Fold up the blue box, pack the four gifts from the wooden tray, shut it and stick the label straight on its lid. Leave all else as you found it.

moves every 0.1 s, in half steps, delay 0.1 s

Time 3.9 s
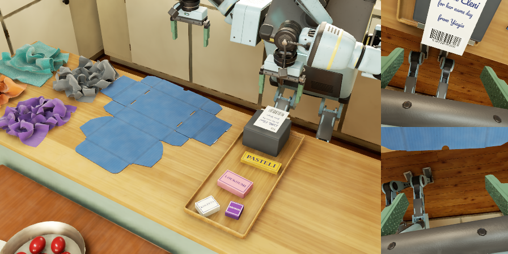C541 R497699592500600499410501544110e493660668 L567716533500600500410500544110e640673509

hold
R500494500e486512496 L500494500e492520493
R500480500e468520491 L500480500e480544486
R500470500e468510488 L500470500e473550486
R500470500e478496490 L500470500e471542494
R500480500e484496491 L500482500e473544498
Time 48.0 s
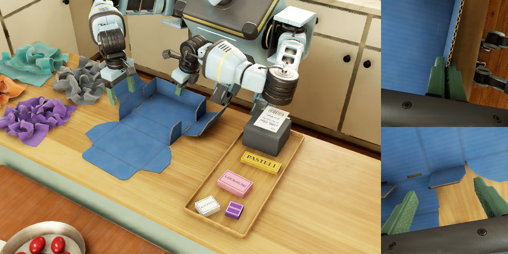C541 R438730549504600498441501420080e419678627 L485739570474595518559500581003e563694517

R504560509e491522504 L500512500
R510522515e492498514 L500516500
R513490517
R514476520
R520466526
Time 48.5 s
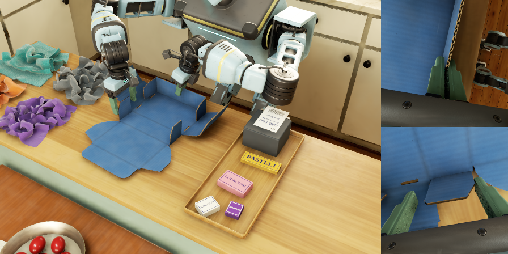C541 R439739551503600498442500419081e418682627 L485739570474595518559501581003e563694517

R527468537 L498516499501498498500
R534474545
R538486550
R540500554
R537512552e491496520
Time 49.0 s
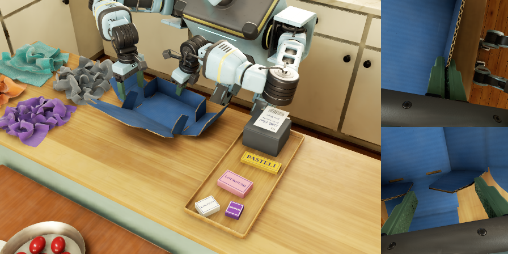C541 R446730561501600495441497419082e415677634 L486739571475595519560500580003e563695517

R534522545e492498518
R529530538
R524528519504500493500
R524524498501500491500
R530524488497500489500
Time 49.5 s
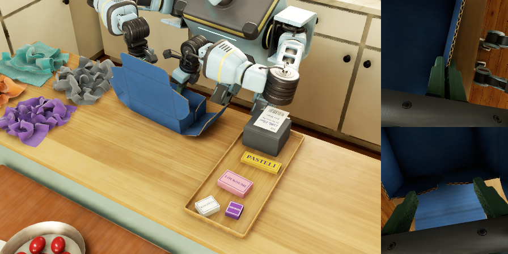C541 R454731569503600494441496419079e413676640 L486739571474595519560500580003e563695517

R534528485496500491500
R522526490497500494500
hold
hold
hold
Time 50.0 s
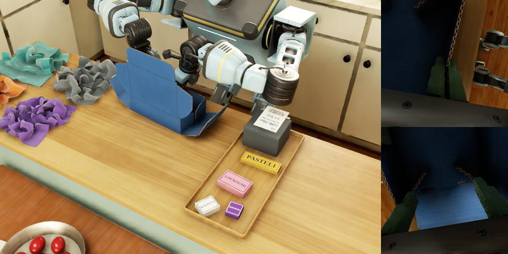C541 R459731567509599491441498419081e413678638 L486739571475595519560500580003e563695517

R502526497 L497510498498500499540
R502532497500502500500 L495502497498502499540
R501536498499504502500 L498490496498500499540
R500538500499504502500 L502470492500498500540
R498540499 L514442480500500500540
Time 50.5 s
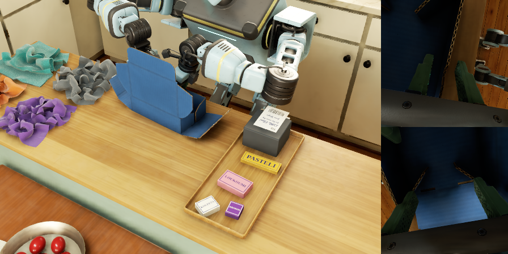C541 R459731567509599491441498420080e413678638 L486737571476595519560500580040e563694517

L527424462498500499537
L539440437492496493500e547460495
L549466413487492487500e554468495
L552478403483490485500e556474496
L556480401483490485500
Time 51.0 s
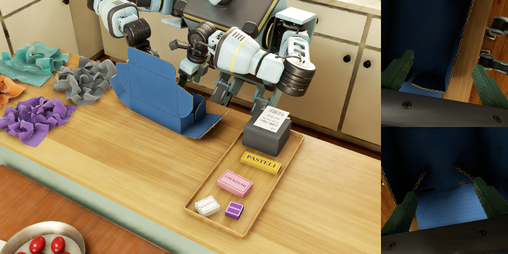C541 R459731567510599490441498420080e413678638 L496723555480597511557502582084e573686516

L555478402483492485500
L555478402483492485500
L561484408487492487500
L569492415491494492500e571500502
L574500421497498498500e583508505
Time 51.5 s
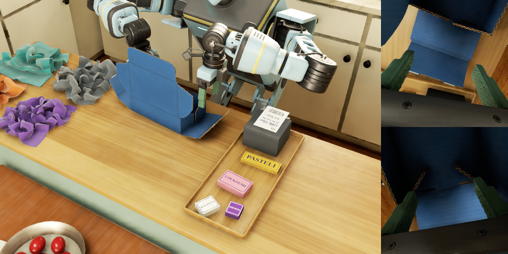C541 R459731567510599490441498420080e413678638 L512718530491600496552508585084e588683515

L572512429e582520507
L543548451e556532503
L511586474503500499500e524540498
L491604488504500498500e506542494
L480602498e490538494
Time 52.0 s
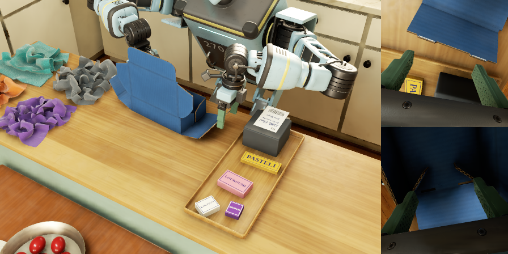C541 R459731567510599490440498420080e413678638 L524727517491600496551508585084e604689516

L456568520
L436526541
L443492538496500502500
L463470523492500505500
L475462515490498506500
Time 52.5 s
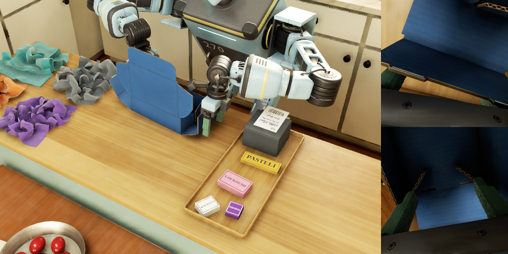C541 R459732567510599490440498420079e413678638 L513739524491599495551509585084e594694514

L474466517490498506500
L472470516489500507500
L473474514489500507500e480478502
L483486509e487484502
Le497494501
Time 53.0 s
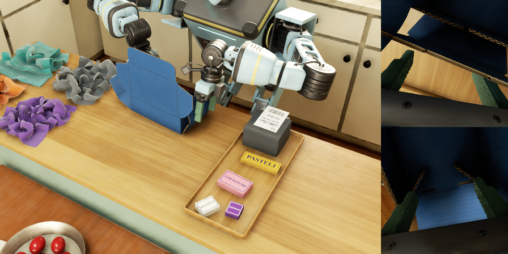C541 R459731567510599490440498420080e413678638 L506730529485598485550521584084e588689514

hold
hold
L497500498
L490496501498500499500
L475488511492504498500
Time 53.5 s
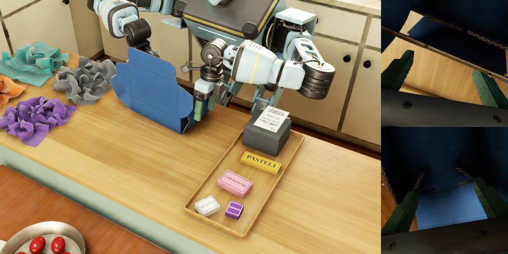C541 R459732567510599490440498420080e413678638 L506730529485598485550521584084e587688514

L465478516489506496500
L467468517489504498500
L470466519491500504500
L465476524491500507500
L461498526490500508500
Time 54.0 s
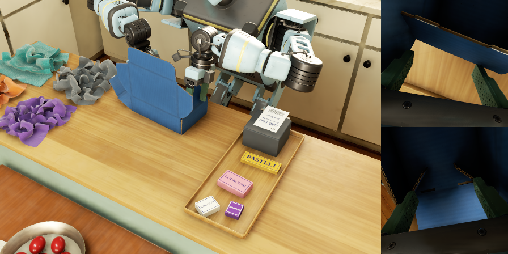C541 R459732567510599490440498420080e413678638 L499723535485596476552529580084e578683516

L464520525489500507500
L466536522489500507500e466502506
L462536522490502508500
L462534517490504508500
L473534507491502507500
